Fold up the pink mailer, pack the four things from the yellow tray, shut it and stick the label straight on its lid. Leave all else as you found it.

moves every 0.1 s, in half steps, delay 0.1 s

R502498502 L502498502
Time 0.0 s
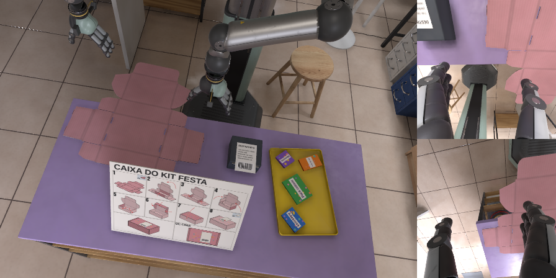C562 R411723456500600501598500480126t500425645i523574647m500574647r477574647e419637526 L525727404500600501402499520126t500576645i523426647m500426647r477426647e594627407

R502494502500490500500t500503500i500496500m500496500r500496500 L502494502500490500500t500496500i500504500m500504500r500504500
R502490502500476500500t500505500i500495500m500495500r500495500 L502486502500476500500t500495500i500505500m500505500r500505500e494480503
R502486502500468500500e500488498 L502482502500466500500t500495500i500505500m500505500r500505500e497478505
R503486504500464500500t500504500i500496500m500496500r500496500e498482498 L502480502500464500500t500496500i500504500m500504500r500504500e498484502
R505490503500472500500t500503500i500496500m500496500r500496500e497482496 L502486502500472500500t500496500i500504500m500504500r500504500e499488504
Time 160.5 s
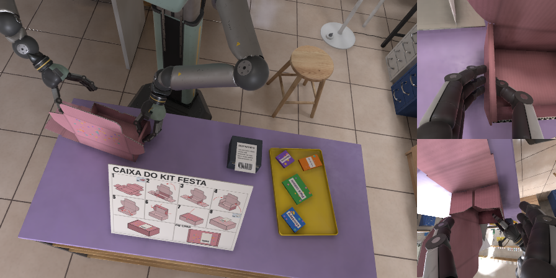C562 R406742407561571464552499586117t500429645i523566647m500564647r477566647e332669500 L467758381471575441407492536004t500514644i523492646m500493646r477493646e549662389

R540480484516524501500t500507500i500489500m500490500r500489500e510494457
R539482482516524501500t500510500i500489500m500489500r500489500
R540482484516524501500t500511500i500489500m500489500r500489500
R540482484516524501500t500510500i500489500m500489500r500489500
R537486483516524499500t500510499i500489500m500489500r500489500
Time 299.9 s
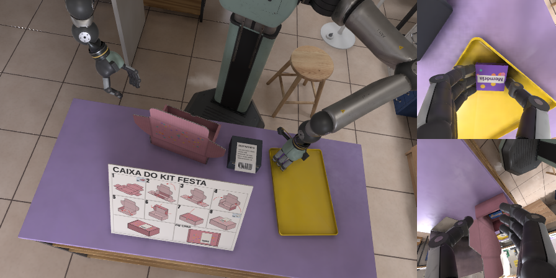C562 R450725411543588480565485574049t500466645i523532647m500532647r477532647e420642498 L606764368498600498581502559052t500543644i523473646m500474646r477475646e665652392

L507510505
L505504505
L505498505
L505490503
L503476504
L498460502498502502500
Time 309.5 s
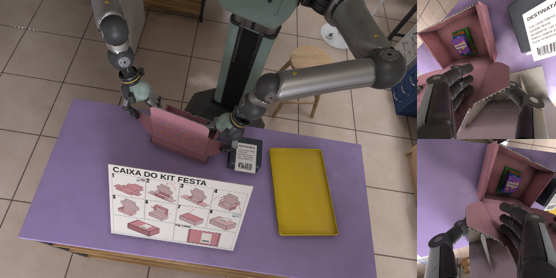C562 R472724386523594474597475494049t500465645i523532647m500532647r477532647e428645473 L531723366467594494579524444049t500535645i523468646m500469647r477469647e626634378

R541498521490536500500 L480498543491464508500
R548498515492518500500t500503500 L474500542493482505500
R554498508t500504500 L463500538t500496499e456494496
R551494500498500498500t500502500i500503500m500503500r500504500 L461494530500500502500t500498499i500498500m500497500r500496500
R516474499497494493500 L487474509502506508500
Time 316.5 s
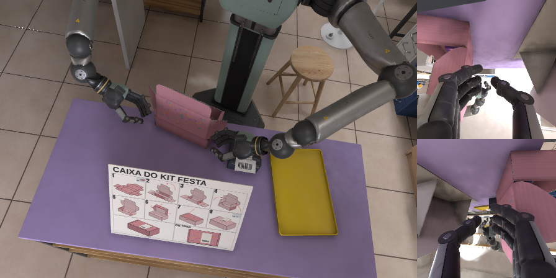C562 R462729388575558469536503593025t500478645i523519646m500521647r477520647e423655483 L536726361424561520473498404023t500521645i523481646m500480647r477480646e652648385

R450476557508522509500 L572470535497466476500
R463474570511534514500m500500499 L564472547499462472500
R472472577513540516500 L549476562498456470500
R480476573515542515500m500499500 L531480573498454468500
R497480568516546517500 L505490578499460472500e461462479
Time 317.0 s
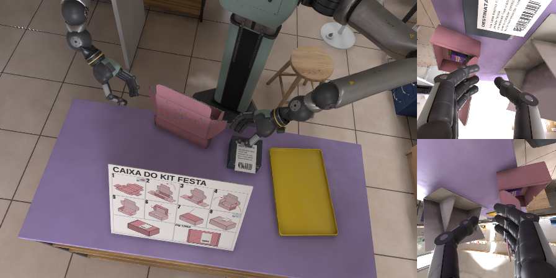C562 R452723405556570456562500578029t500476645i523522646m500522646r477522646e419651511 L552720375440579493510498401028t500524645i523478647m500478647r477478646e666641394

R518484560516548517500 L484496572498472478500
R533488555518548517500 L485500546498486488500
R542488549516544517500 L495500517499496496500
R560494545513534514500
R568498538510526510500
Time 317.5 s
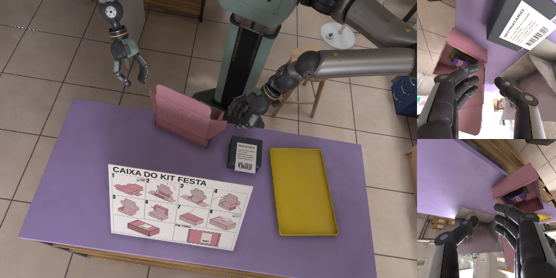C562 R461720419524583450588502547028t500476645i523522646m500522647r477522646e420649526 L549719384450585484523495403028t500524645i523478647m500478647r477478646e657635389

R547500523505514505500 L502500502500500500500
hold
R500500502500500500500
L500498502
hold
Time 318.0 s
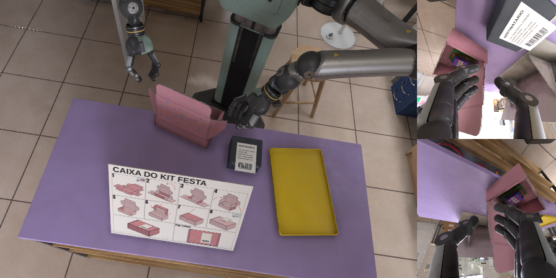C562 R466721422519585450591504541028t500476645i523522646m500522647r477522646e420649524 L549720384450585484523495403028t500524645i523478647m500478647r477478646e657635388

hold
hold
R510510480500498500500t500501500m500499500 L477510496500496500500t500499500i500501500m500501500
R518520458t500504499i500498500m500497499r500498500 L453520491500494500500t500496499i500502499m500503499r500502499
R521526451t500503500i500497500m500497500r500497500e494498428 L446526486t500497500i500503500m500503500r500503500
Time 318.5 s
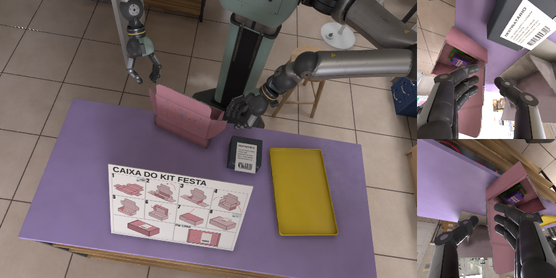C562 R468723418519585450591504542027t500477645i523522646m500521647r477522646e419649518 L545722384450585483525495403026t500523645i523479646m500479647r477479646e650636385

R520522457i500499500m500499500r500499500 L455524486t500498500i500501500m500501500r500501500
R517512472t500505499i500498500m500497500r500497500 L470514494t500496499i500502500m500503500r500502500
R512506487t500502500i500498500 L485506499t500499500i500502500
R507500497t500504500i500496500m500495500r500495500 L496502501498500502500t500496500i500504500m500505500r500504500
Rt500503500i500496500m500495500r500495500 Lt500497501i500504500m500505500
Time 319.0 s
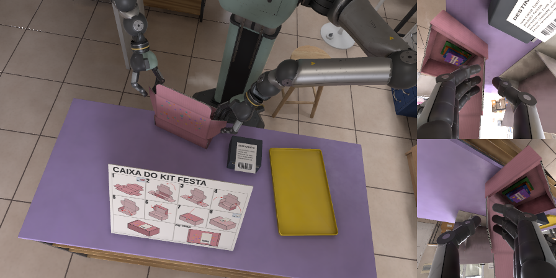C562 R471727411519585450591504542018t500481644i523518646m500517646r477518646e419649509 L537726381450585483526495403018t500519644i523482646m500483646r477482646e642637382

Rt500504500i500496500m500495500r500495500 L502500502i500504500m500505500r500504500
R500500500t500504500i500496500m500495500r500495500 Lt500496500i500504500m500505500r500504500
Ri500496500m500495500r500495500 Lt500495500i500504500m500505500r500504500
Rt500504500i500495500m500495500r500495500 Lt500495500i500504500m500505500r500504500
Rt500504500i500495500m500495500r500495500 Lt500496500i500504500m500505500r500504500
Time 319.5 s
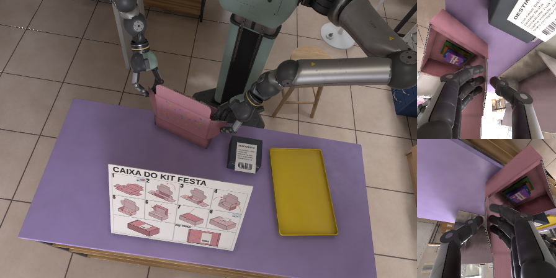C562 R471727410519585450591504542006t500486644i523512646m500509647r477511647e419649508 L537726381450585483526495403006t500514645i523488646m500490647r477487646e642638382

Ri500495500m500495500r500495500 Lt500495500i500504500m500505500r500504500
R500498492500498500500t500504501i500495500m500496500r500499500 L501498494500498500500t500495500i500504500m500504500r500504500
R499498482t500499500i500495500m500499500 L499498486t500501500i500505500m500501499r500504500
R496498470500496500500t500501499i500500499m500498499r500497499 L498498478500498500500t500501500i500505500r500504500
R495500462t500505497i500499499m500496498r500495498 L499500472500496500500t500497499i500500499m500503499r500501500e496494499
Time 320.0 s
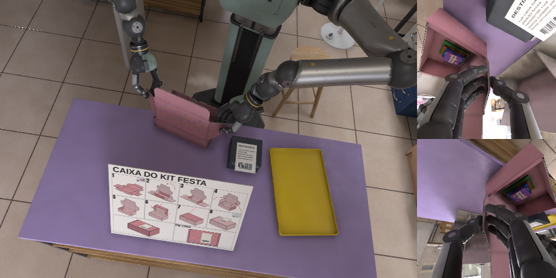C562 R471727408520585451590504543001t500488645i523506647m500506647r477509647e419649507 L537726379450585482527495404001t500512645i523493647m500493647r477492647e642638382

R494500456500496500500t500510496i500498499m500495498r500494498 L498500468500494500500t500492497i500501499m500504499r500501499
R494498458500496500500t500511496i500497499m500495498r500494498 L498500468t500488495i500502498m500506498r500503498
R494498458500496500500t500510496r500495498 L498500468500496500500t500488495i500504499m500507498r500505498
R494500458500496502500i500497498m500494498 L498500468500494500500
R496500458498496500500 L496498468r500505498
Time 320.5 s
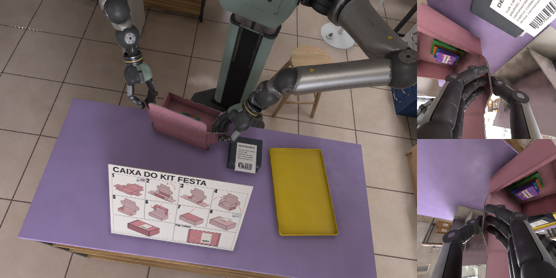C562 R468727395522585452588504547000t500489644i523506646m500506646r477506646e420649495 L535726369451585480531496405000t500510645i523494646m500493647r477492647e641637381

R494498458498496500500 L496498470500496500500m500507497
R496498468 L497498476498496500500
R498498478500498500500 L499500484
R500498490 L501500494
hold
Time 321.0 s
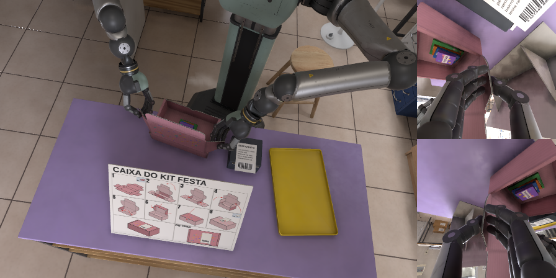C562 R467727387524585453587503549000t500489644i523506645m500506647r477506646e422649489 L535726363452585479533495406000t500510645i523494646m500493647r477492646e640637381

hold
R502496502 L500496500
R502494502 L500494500500498500500
R502492502498506500500 L498492502500494502500
R505490505498514500500 L499492506500486502500
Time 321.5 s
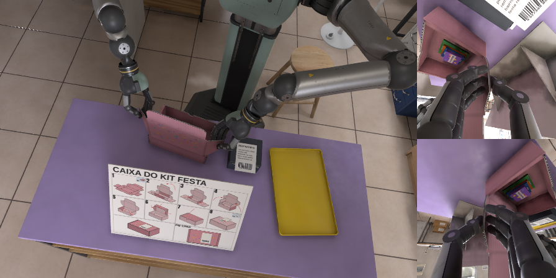C562 R467726387523585452587503549000t500489644i523506645m500506647r477506646e422649489 L534725363452585478534496406000t500510645i523494647m500493647r477493646e640637381

R512492508500524498500 L498492513498476502500
R514496509500532498500e502496489 L495494517498468502500e468492492
R518498507500540498500 L493498518500460502500e449486490
R520498506500544498500 L489498518500456502500
R522500506500546498500 L487498517500454502500
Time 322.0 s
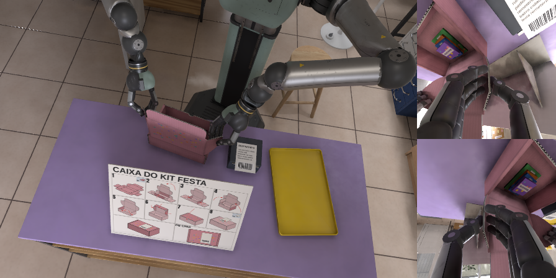C562 R470725388510584447597503523000t500489644i523506645m500506647r477507646e422649488 L533725366458584466559497419000t500510645i523494646m500493647r477492646e633635379

R521502504500546498500 L487500517500454502500
R523504502500544498500 L487504515500456502500
R520504500500538498500 L488504513500462502500
R515504501500528498500i500499500m500494497 L491502508500472502500
R511502502498518498500 L495502507498482502500
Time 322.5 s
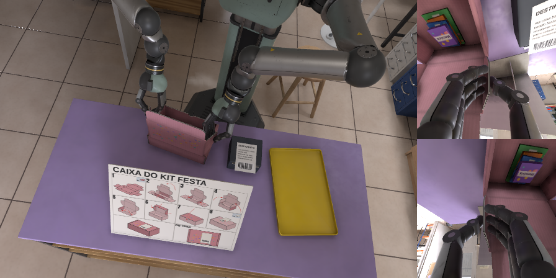C562 R474727388490584446598501483000t500489644i523505645m500506647r477507647e427649474 L529726369473584453586499449000t500510645i523495646m500493647r477491646e610634378

L499502506498490500500
R504500501500504500500 L501500504500496500500
hold
hold
hold
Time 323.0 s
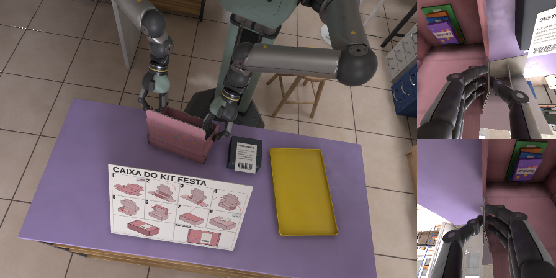C562 R475727389488584446598500479000t500489644i523505645m500506646r477507647e428649472 L529726370475584451588499453000t500510645i523495646m500493647r477491646e607634378

R500500500
R500500502502500498500t500505498m500497499r500497499 L500498502502500502500t500495498i500501499m500503499r500503499
R499498506505498495500t500499500i500499500m500499500r500499500 L497498505507500503500t500499500i500501500m500501500r500501500
R503496507506496491500i500501500m500501500r500501500e492492510 L491496508511502504500t500501500i500499500m500499500r500499500
R513496504507496484500 L488494511514504508500
R520494498508494480500t500500499i500502500m500502500r500502500 L484494511518504511500t500500499i500499500m500498500r500498500e532506498
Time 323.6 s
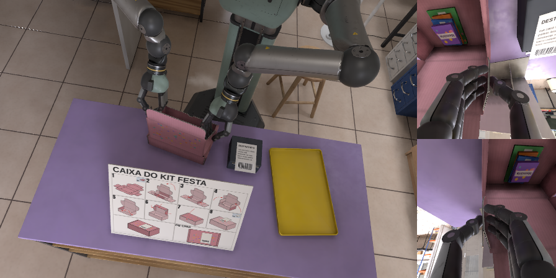C562 R475727389492585449598497480001t500487645i523505645m500506647r477507647e427648474 L528726370473585455588502452001t500511646i523494646m500493647r477491647e609634378

R528494497510494476500t500500499i500502500m500502500 L480496512523504514500t500500499i500498500m500498500r500498500e532512498
R531492492509492474500t500496499i500506500m500506500r500505500 L474494511525504515500t500503499i500495500m500495500r500495500e534516497
R533492490507492474500t500493499i500510501m500511500r500510500 L471494510523504516500t500507499i500490500m500491500r500492500
R528492486504494481500t500490499i500512501m500512500r500511500 L473494507516504511500t500510498i500488500m500488499r500489500
R526496485t500491499i500510501m500509500 L473494505t500509498i500490500r500492500
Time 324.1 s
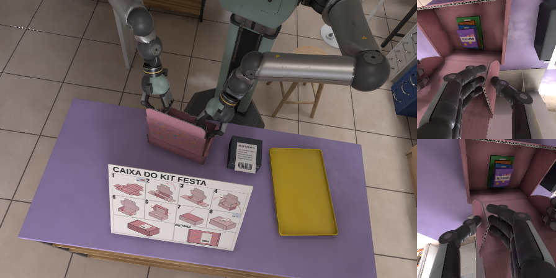C562 R483725387516589456596476485018t500479645i523513645m500514647r477515647e426649476 L521725373461589475584524452016t500520646i523487646m500486647r477485646e618638377

R518498488i500506501 L478498504t500506498m500495500r500496500
R511500494 L488500502
R499500504 L504500501
R487500515t500501500 L523498502t500498500
R472498522t500502501 L538498499t500497500
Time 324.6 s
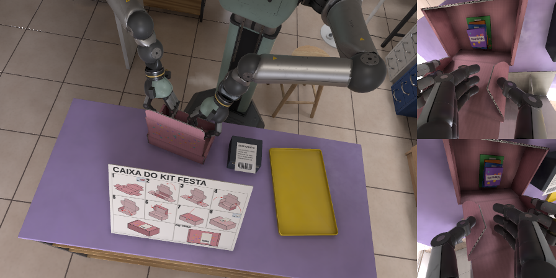C562 R485725385518588457595474486032t500471644i523520647m500521647r477521647e427649474 L517724374460589477584526452032t500529644i523479646m500479647r477479646e616638377

R459498520t500503501 L545498491t500496500
R455498511t500503501 L545500481t500495500
R451498499t500503500 L541500470t500495501e544500506
R457486500502494500500t500497500i500506500m500506500r500506500 L536486475502506500500t500504501i500493500m500493500r500493500e542492508
R469462510500482498500t500492500i500510500m500510500r500510500 L530462488502518502500t500509501i500490500m500490500r500490500e553484512
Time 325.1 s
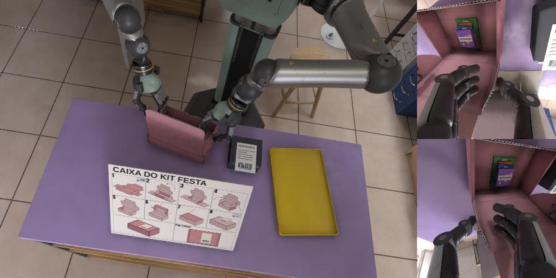C562 R475725389518588457595474486029t500474645i523520647m500521647r477521647e424650482 L528724370459589477584526451027t500524644i523479646m500479647r477479646e627639378

R473444519495462495500t500489500i500512500m500512500r500512500 L534444497499536506500t500512500i500488500m500488500r500488500e569484519
R460436522492442491500t500492500i500509500 L547436491498558513500e596492530
R442458517486428491500t500496500m500505500e494480530 L559458476496572519500t500505500e603504537
R428494508475422489500e498492511 L568496460491578526500e591522537
R422530497467420486500e504508481 L561530449484582532500e562536525
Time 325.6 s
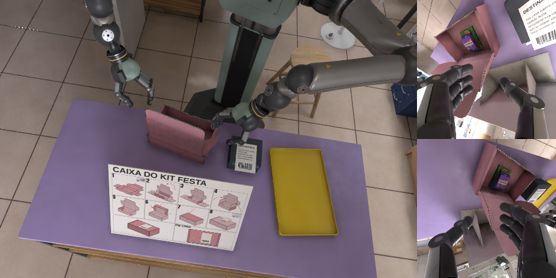C562 R464713393539584463591469526051t500465645i523533647m500533647r477533647e421645492 L538712366446584495555531422051t500535645i523467646m500467647r477467647e649636384

R439560481455420486500 L537560448475582538500e517546503
R467576466444422486500 L505578452466578545500e480552483
R507574454440432487500 L468576470462568546500
R530558457447448490500 L450560485465554541500
R526530479468472494500 L465530499478530525500
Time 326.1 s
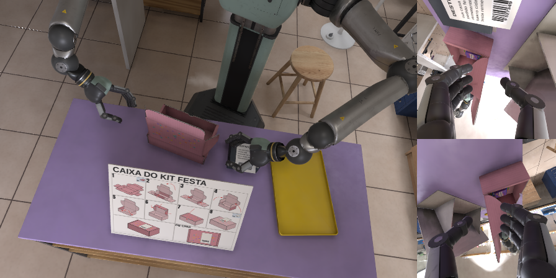C562 R452728386573563472545487588052t500465645i523534647m500534647r477534647e425652477 L543727354426563524480513403052t500535645i523466646m500466647r477466647e652648385

hold
hold
hold
hold
hold
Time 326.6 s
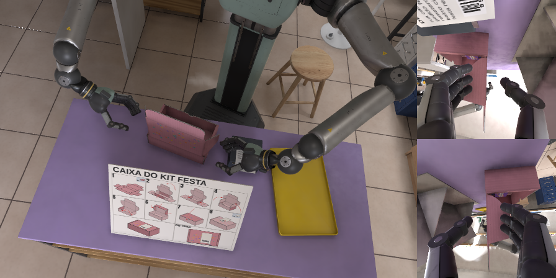C562 R456731383578557473533499594052t500465645i523534647m500534647r477534647e428655473 L539730354423558528466501406052t500535645i523466646m500466647r477466647e647652383

R502502498 L500502498
R502500498 L500500498
hold
R500498502 L500498502
hold
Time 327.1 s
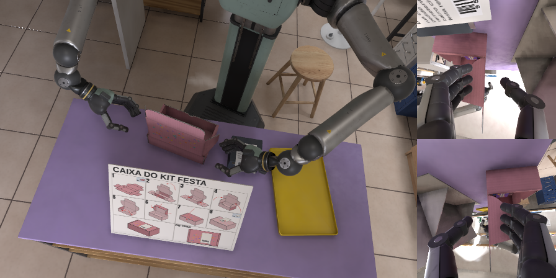C562 R455732382578557473533499594052t500465645i523534647m500534647r477534647e428656472 L539731353423558528466501406052t500535645i523466646m500466647r477466647e646652382

hold
R510498508 L491498508
R517498513 L483498516
R517498513 L483498520
R518498511498500500500 L485498519
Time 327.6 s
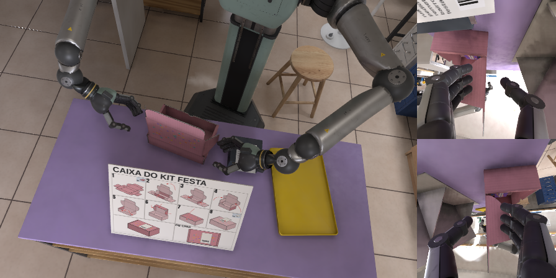C562 R457732384578557473533498594052t500465645i523534647m500534647r477534647e427656473 L536731355423558528466501406052t500535645i523466646m500466647r477466647e646652382

R527498505 L483498520
R533498502 L478498523
R536498497 L472498522
R535498493 L469498518
R524498495 L480498510
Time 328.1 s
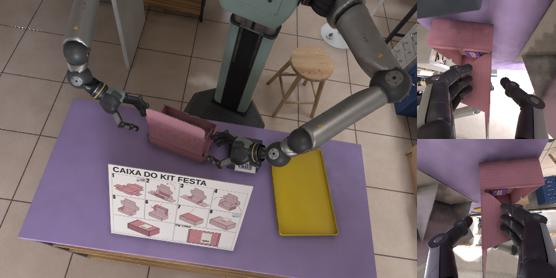C562 R465732384578557473533499594052t500465645i523534647m500534647r477534647e426657476 L530731360423558528466501406052t500535645i523466646m500466647r477466646e644653382

hold
hold
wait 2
L501498504
R503496504 L503496506
R503496506r500500499 L503496506
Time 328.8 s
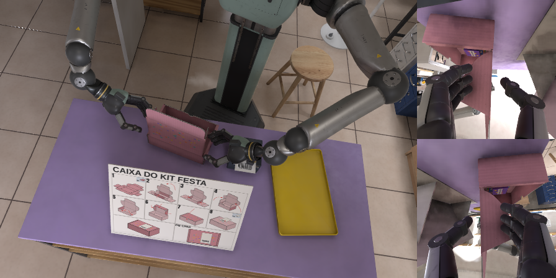C562 R467732383578557473533499594052t500465645i523534647m500534647r477534647e427657476 L528731360423558528466501406052t500535645i523466646m500466647r477466646e643654381

Lr500499501
hold
Rr500501500
Rt500501500m500499500 Lm500501500
R510498500500502500500i500499500 L489498506498502500500t500499500r500501500
